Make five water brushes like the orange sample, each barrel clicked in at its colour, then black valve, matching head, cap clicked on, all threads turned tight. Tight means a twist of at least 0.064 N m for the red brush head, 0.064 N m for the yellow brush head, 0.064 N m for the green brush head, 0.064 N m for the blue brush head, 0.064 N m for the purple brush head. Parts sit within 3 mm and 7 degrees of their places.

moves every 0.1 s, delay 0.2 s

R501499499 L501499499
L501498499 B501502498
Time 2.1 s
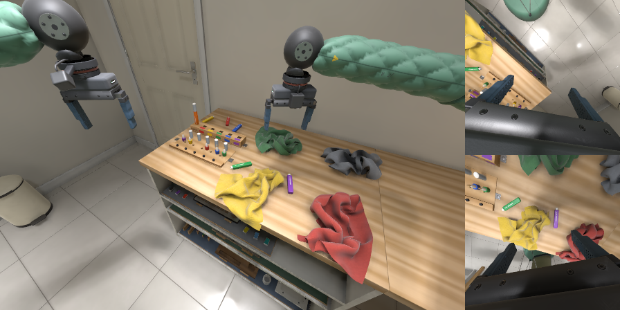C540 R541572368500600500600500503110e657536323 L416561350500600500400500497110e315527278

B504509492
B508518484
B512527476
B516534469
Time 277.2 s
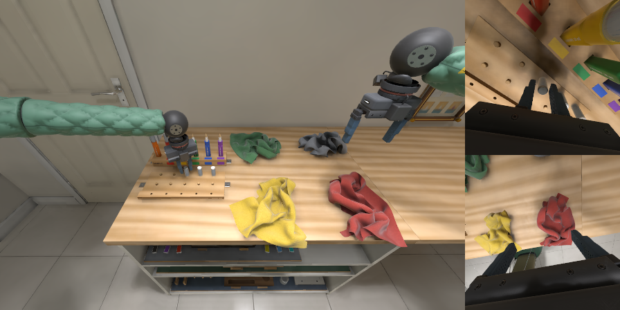C540 R594572349500600500600500503110e688547270 L450627374500600500588500548029e340540322

hold
L499499499
hold
hold
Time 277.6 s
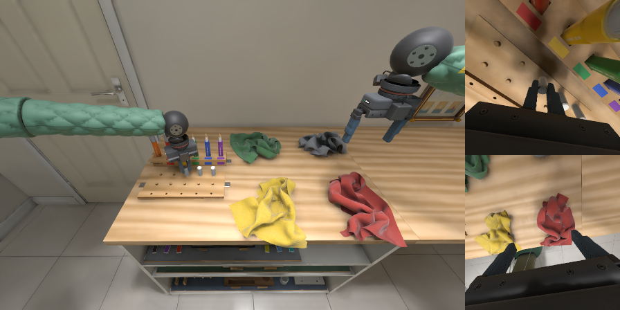C540 R594572350500600500600500503110e688547271 L450627374500600500588500548018e340540322

hold
L499487499
L499474500
L500460501e502484499
L501451504e503479499
L502448508e507479502
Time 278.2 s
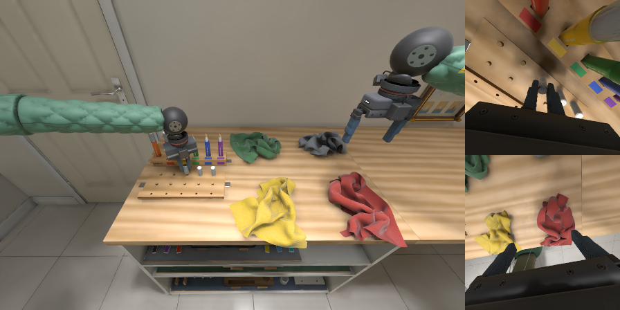C540 R594572349500600500600500503110e688547270 L450622374500600500588500548018e339539321

L503449513e509480504
L505450520e513481508
L507456526e516484512
L510463533e521486517
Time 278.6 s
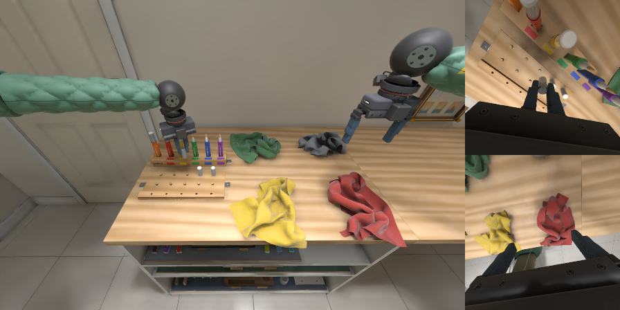C540 R594572350500600500600500503110e688547271 L451602378500600500588500548018e340529320

L510475535e524491520
L509488529e521497518
L505500519
L501504509
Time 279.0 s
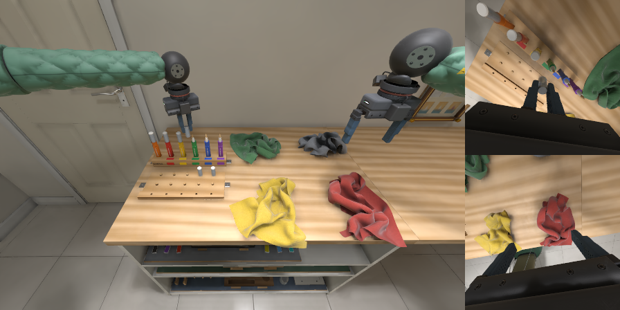C540 R594573350500600500600500503110e688547271 L455587391500600499588500548018e348523325

L500502502
hold
hold
L499499499
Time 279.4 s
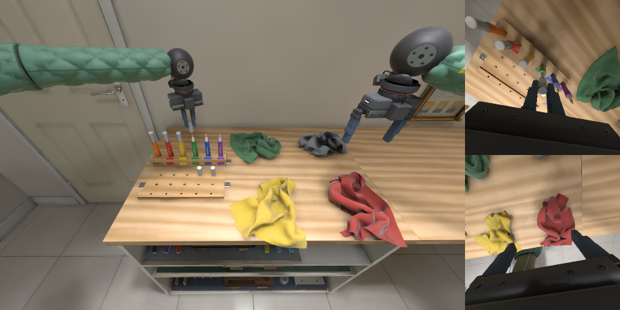C540 R594572349500600500600500503110e688547270 L457587396500600500588500548018e351523328

hold
L499500499
L499507498
L499516498
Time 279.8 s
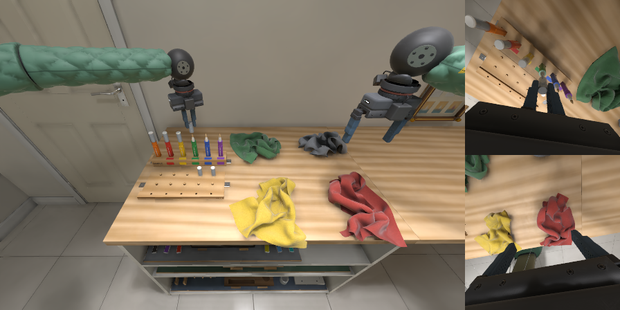C540 R594572349500600500600500503110e688547270 L457587397500600500588500548018e351523328

L499520498
L500519499e503509506
L500516499
L499512498
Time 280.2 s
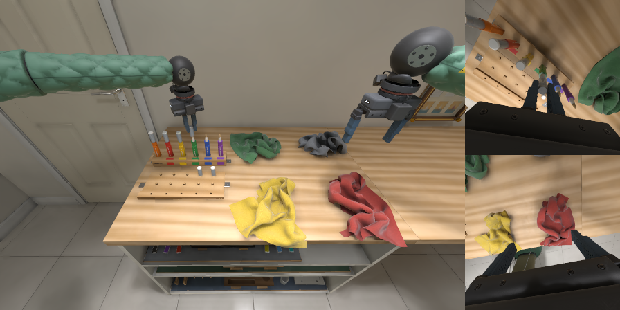C540 R594572349500600500600500503110e688547270 L457593396500600500588500548018e351526329

L499512498
L499511499
L499510499
hold
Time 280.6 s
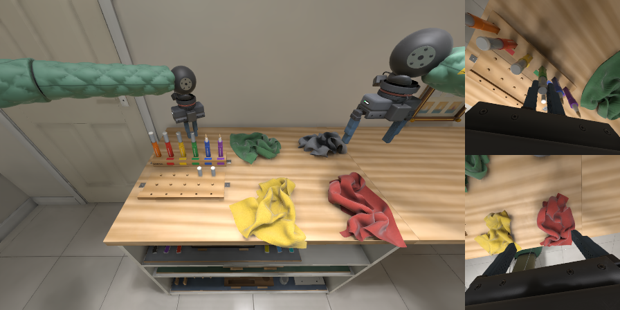C540 R594573349500600500600500503110e688547270 L457599396500600500588500548018e351528329

hold
hold
L498503499
L498497499
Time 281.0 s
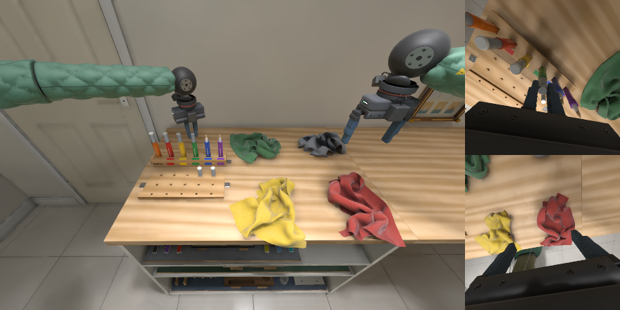C540 R594573350500600500600500503110e687547271 L457599397500600500588500548018e351529330

L499496499
L499496499501500500500
hold
hold
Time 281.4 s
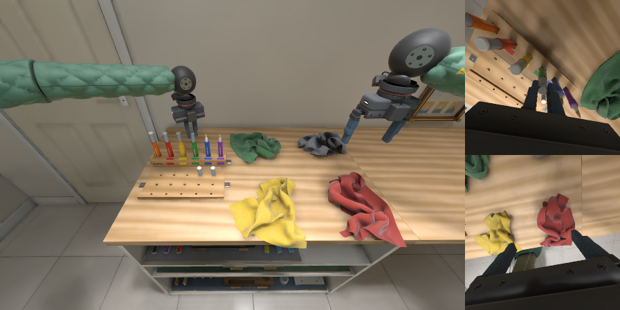C540 R594573350500600500600500503110e688547271 L457599396500600499588500548018e351529329

L499497499
L499499499501500500511
hold
hold
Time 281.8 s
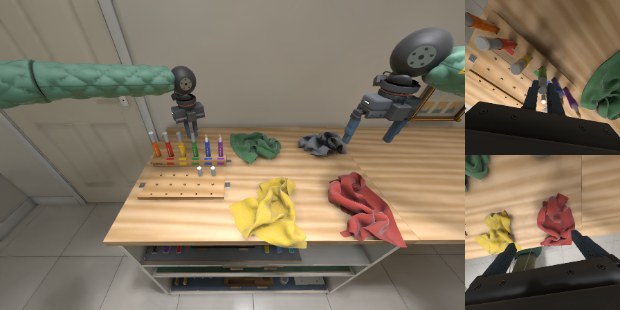C540 R594572349500600500600500503110e688547270 L457599396500600500588500548018e351529329

L499499499500500500500
L499498499
L499488499e504495502
L499478498e505490501
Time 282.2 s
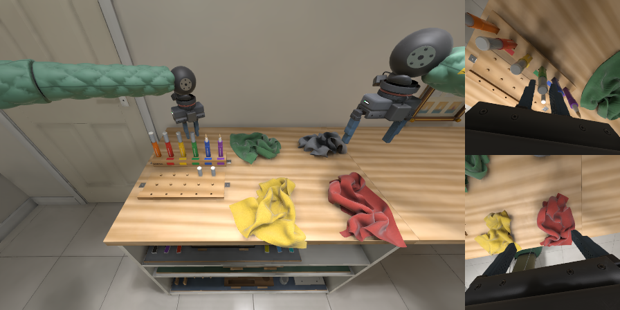C540 R594573349500600500600500503110e688547270 L457599396500600500588500548029e350529329

L502476492
L504483483
L507498473
L509514467e499505501
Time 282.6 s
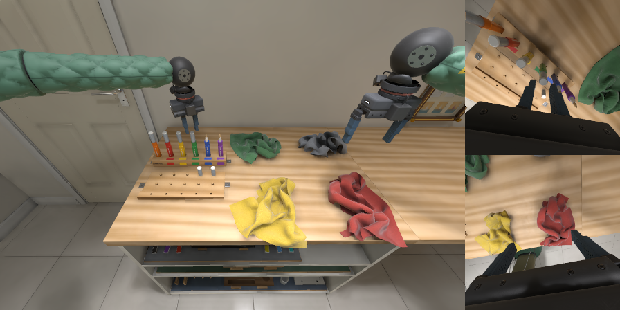C540 R594572349500600500600500503110e688547270 L458591394500600500588500548029e350525328

L510529466e500510503
L509536468e501515505
L506542474e502520507
L505542481e502521508
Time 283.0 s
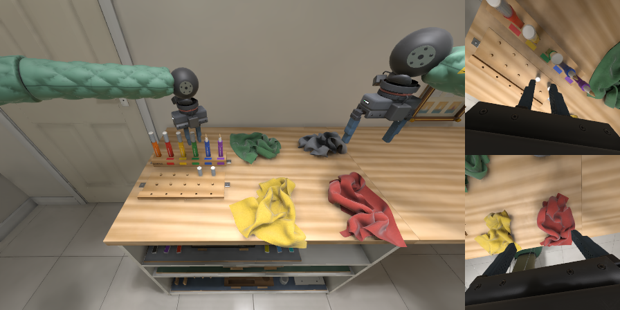C540 R594572350500600500600500503110e688547271 L462599381500600500588500548029e349526327

L502536489e503520508
L501526494e504515507
L500513498
L500504499
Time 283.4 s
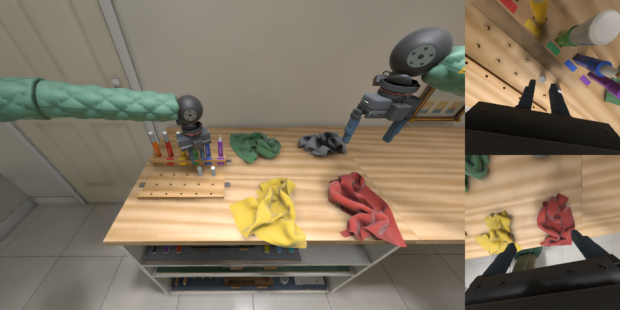C540 R594572350500600500600500503110e688547271 L464616375500600500588500548029e349533329

hold
L499499499
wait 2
L499506499
L499513498
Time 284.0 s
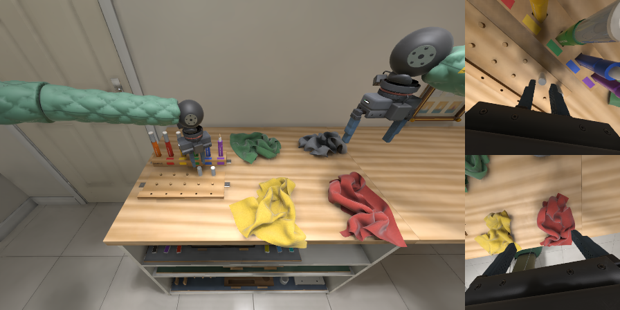C540 R594572349500600500600500503110e688547271 L464618375500600500588500548029e349535330

L499516498
L499513499
L500511499
L500510499
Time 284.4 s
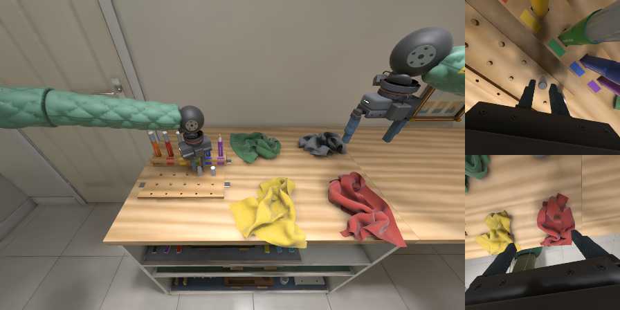C540 R594572349500600500600500503110e688547271 L464623374500600500588500548029e349537330

hold
L499500499
L499499499500500500472
hold
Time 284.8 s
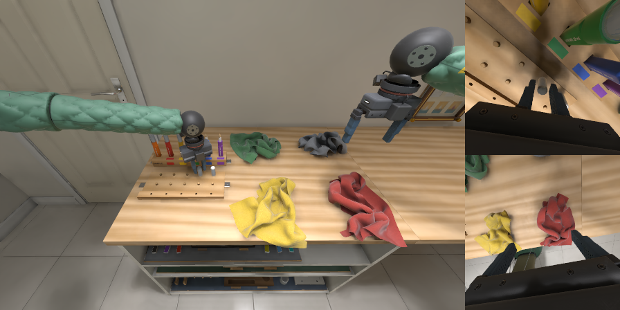C540 R594572349500600500600500503110e688547270 L464627374500600500588500548029e350540331

hold
hold
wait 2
L500487499e502493501
L500474499e501486499
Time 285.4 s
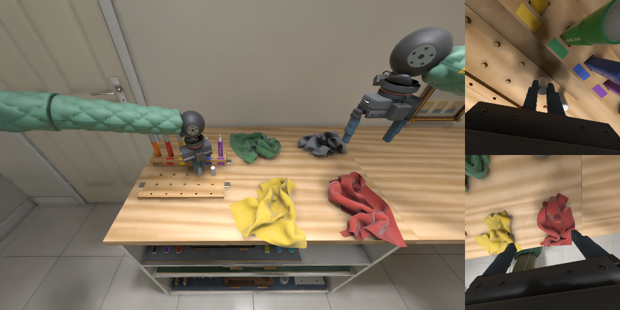C540 R594572349500600500600500503110e688547271 L464627374500600500588500548018e350540331

L500459501e502481498
L500452504e502481498
L501448509e504480499
L503449513e509479502
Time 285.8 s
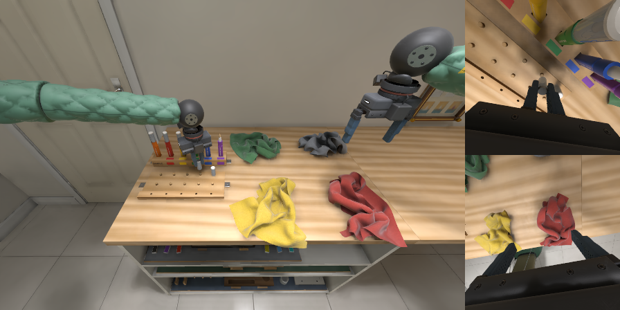C540 R594572349500600500600500503110e688547270 L465615375500600500588500548018e350534330

L506452519
L508455526
L509464532
L510474535e522492515
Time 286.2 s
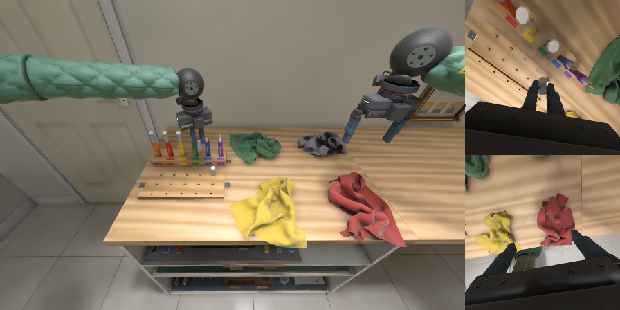C540 R594572350500600500600500503110e688547271 L467595382500600500588500548018e352525329

L508489528e521497515
L505500520e515502512
L501504509
L500502502
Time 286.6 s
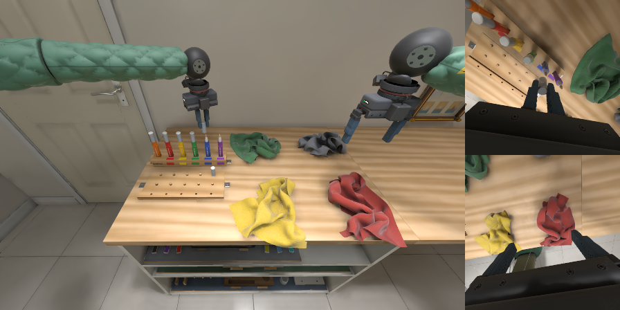C540 R594573349500600500600500503110e687547270 L471586395500600499588500548018e359521334

hold
hold
hold
L499508499
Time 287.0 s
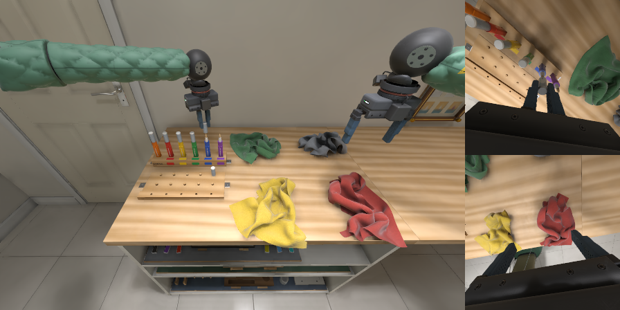C540 R594572349500600500600500503110e688547270 L471588396500600500588500548018e361522335

L499517499
L498521499
L499518499
L499515498e504508505
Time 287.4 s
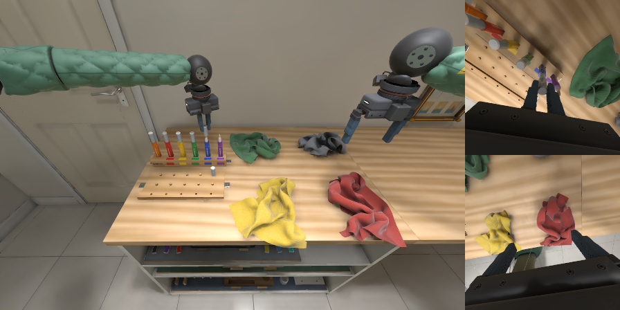C540 R594572349500600500600500503110e687547270 L471593397500600500588500548018e360524336

L500513498e505506505
L499511499
L499510499
L499510499
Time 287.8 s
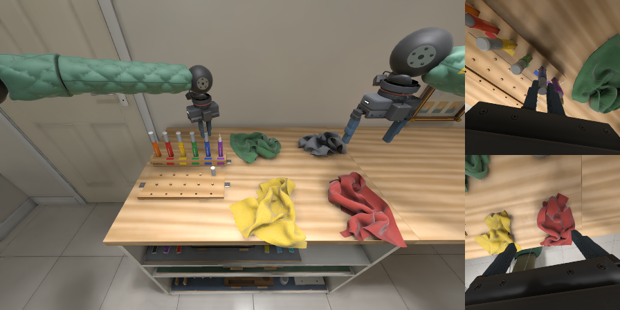C540 R594572349500600500600500503110e688547270 L471599396500600500588500548018e361526336

hold
hold
hold
L499503499
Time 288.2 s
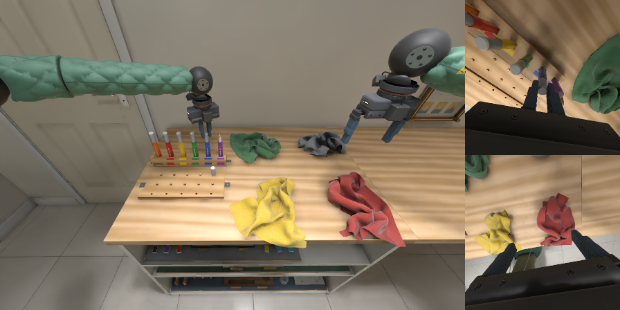C540 R594573350500600500600500503110e687547271 L471599397500600500588500548018e361527338

L499497499
L499496499
hold
hold
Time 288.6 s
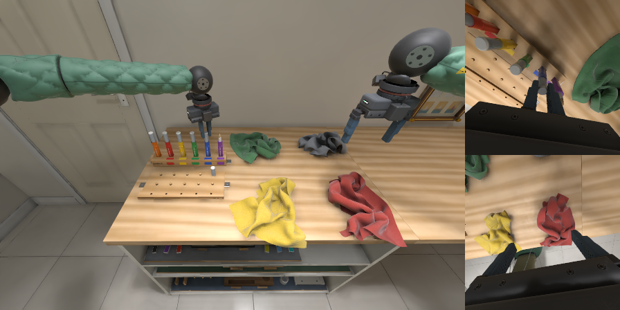C540 R594572350500600500600500503110e687547271 L471599397500600499588500548018e361527337

L499498499
L499499499501500500511
hold
hold
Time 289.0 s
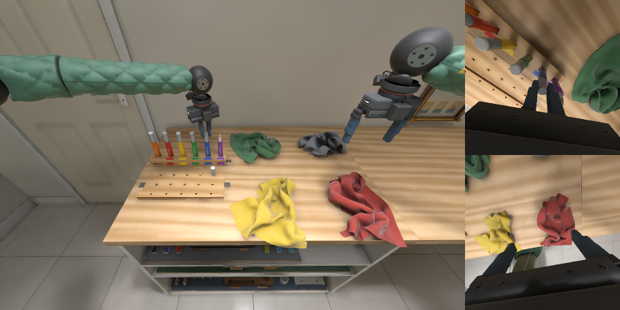C540 R594572349500600500600500503110e688547270 L471599396500600500588500548018e361527337

hold
L499497499
L499488499
L499478498e503492500
